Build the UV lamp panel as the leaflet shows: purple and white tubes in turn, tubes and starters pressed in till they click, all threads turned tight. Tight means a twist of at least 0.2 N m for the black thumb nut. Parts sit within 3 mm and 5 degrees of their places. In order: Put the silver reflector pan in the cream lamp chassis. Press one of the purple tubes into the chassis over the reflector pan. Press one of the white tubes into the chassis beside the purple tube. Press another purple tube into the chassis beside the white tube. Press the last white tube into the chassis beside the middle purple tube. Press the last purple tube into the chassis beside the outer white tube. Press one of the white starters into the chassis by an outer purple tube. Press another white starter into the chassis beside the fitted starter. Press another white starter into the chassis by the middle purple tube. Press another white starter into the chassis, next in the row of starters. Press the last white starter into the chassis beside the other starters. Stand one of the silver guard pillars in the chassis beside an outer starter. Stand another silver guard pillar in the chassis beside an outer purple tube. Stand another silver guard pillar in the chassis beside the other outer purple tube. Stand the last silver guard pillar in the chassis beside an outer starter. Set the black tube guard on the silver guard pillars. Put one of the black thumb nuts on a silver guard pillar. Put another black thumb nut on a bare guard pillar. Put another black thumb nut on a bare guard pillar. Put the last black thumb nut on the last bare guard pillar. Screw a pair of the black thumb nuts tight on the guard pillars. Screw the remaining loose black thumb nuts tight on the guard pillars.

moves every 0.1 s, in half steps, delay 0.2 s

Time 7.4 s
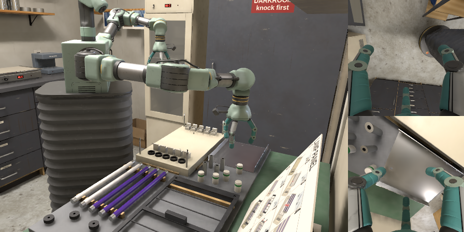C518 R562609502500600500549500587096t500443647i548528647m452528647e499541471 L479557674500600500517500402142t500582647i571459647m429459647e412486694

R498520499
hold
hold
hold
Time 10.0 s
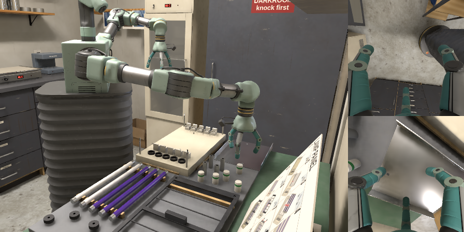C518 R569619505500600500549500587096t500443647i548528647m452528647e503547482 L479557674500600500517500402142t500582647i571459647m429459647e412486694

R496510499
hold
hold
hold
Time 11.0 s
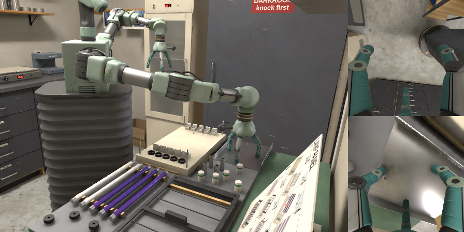C518 R569622505500600500549500587120t500444647i563537645m436537645e503549482 L479557674500600500517500402142t500582647i571459647m429459647e412486694

Ri514508492m486508492
Ri510506494m490506494
Ri509504495m493504496
Ri509504495m493503496
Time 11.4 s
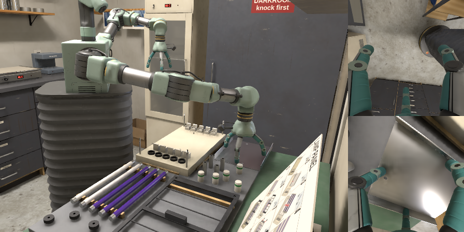C518 R569622504500600500549500587142t500444647i580547638m418548637e503549482 L479557674500600500517500402142t500582647i571459647m429459647e412486694

Ri510502495m492503496
Ri511501494m490502495
Ri513501494m489501495
R496496501i514500493m488501493
R496486501m486501492
R496470501
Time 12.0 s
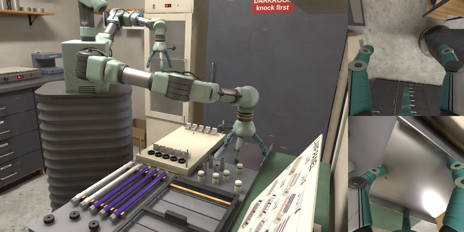C518 R569622504500600500549500587142t500444647i581547640m418548639e503549482 L479557674500600500517500402142t500582647i571459647m429459647e412486694

R498440499
R497412497
R496380499
R490366501
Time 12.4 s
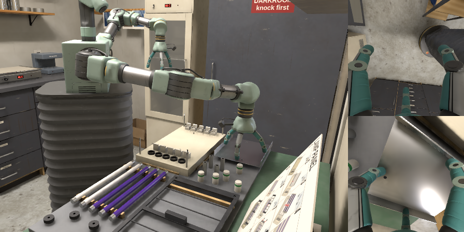C518 R570612505500600499549500587142t500444647i581546640m418547640e503544481 L479557674500600500517500402142t500582647i571459647m429459647e412486694

R476370504
R456390507
R426422511
R403446515
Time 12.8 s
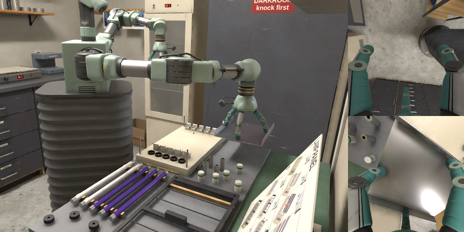C518 R566593505500600499549500587142t500444647i581546640m418547640e501532476 L479557674500600500517500402142t500582647i571459647m429459647e412486694

R375472521
R358486525
R346496528
R344498529
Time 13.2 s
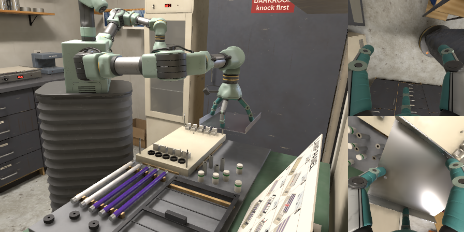C518 R547586509501600499549501587142t500444647i581546640m418547640e494528462 L479557674500600500517500402142t500582647i571459647m429459647e412486694

R350502529
R360510527
R384532522
R411554515
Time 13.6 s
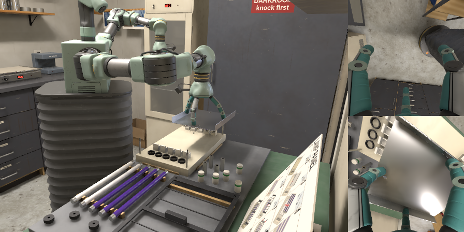C518 R521587514501600499549500587142t500444647i581546640m418547640e487531452 L479557674500600500517500402142t500582647i571459647m429459647e412486694

R445570510
R469574506
R486562504
R494544502
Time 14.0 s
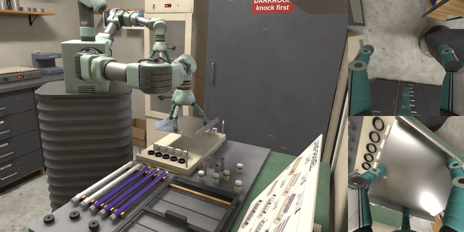C518 R508600516500600499549501587142t500444647i581546640m418547640e485538450 L479557674500600500517500402142t500582647i571459647m429459647e412486694

R498520501
R498506499
hold
hold
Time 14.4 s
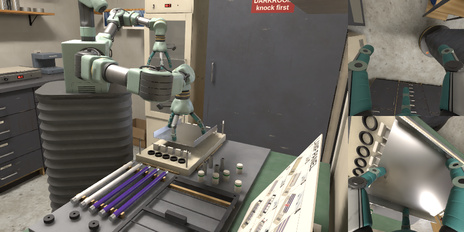C518 R508605516500600499549501587142t500444647i581546640m418547640e485541450 L479557674500600500517500402142t500582647i571459647m429459647e412486694

hold
R501498502503500497500
R505502503507502494500
R504508501
R502512499
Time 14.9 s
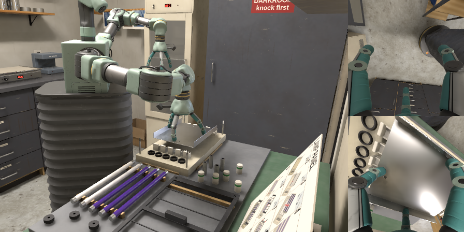C518 R508605516501600501549499587142t500444647i581546640m418547640e484542450 L479557674500600500517500402142t500582647i571459647m429459647e412486694

R498516499
R498518499
R498520501
R498518501
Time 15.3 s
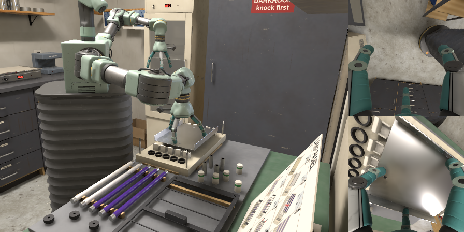C518 R509609516502600502550497587142t500444647i581545640m418546640e484544449 L479557674500600500517500402142t500582647i571459647m429459647e412486694

R498516501
R498514499
R498510501
R498510499
